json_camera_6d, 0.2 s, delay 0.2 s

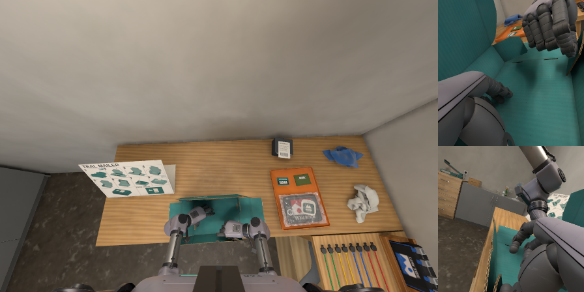R 27 491 812, -42 54 73, -90 -34 -27, 28, tips 15 17 109, 24 76 110, 5 44 74, -11 40 66, -27 38 60. L -83 436 877, 25 52 82, -77 62 -16, 96, tips 15 12 123, 26 -105 124, 5 -106 125, -16 -106 122, -40 -102 103. Base. Head 0 69. Camera 1793, 0 -36 -93
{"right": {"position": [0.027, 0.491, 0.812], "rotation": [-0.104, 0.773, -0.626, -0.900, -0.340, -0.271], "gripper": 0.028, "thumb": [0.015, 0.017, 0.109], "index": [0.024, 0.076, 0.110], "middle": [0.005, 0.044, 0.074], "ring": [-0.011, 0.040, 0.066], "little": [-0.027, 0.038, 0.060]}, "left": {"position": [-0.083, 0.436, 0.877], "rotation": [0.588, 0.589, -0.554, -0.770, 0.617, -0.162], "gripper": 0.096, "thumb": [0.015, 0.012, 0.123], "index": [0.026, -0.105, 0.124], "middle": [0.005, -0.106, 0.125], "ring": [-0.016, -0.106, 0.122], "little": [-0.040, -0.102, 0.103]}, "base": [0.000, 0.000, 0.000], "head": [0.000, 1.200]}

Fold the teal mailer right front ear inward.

{"right": {"position": [0.032, 0.485, 0.812], "rotation": [-0.112, 0.784, -0.611, -0.899, -0.342, -0.274], "gripper": 0.028, "thumb": [0.016, 0.016, 0.108], "index": [0.024, 0.076, 0.109], "middle": [0.005, 0.044, 0.074], "ring": [-0.011, 0.040, 0.066], "little": [-0.027, 0.038, 0.060]}, "left": {"position": [-0.083, 0.442, 0.886], "rotation": [0.574, 0.595, -0.563, -0.774, 0.618, -0.135], "gripper": 0.088, "thumb": [0.009, 0.001, 0.125], "index": [0.026, -0.105, 0.124], "middle": [0.005, -0.107, 0.125], "ring": [-0.016, -0.104, 0.123], "little": [-0.040, -0.102, 0.103]}, "base": [0.000, 0.000, 0.000], "head": [-0.001, 1.200]}
